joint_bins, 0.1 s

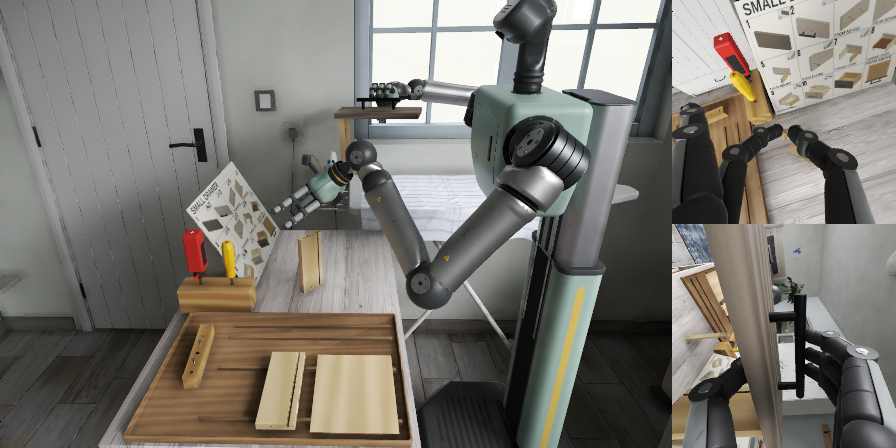R joints 101 115 -94 120 -13 69 86, 377 -343 457, 28 96 -1, 2 1 100, 47, tips 0 -35 145, 23 30 146, 0 30 146, -23 30 146. L joints 37 11 -48 118 30 -98 88, 606 12 249, 72 -12 -68, -33 -92 -19, 4, tips 0 13 145, 23 -93 137, 0 -8 147, -23 -91 138. Torso joints 742. Base. Camera 453 1106 725, 4 -91 -42, -100 -4 -2

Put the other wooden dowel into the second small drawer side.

128 128 128 128 128 128 128 66 128 128 128 128 128 128 128 128 128 128 128 128 127 127 127 129 133 129 137 0 128 128 128 128 128 128 128 128 128 128 128 128 128 128 128 128
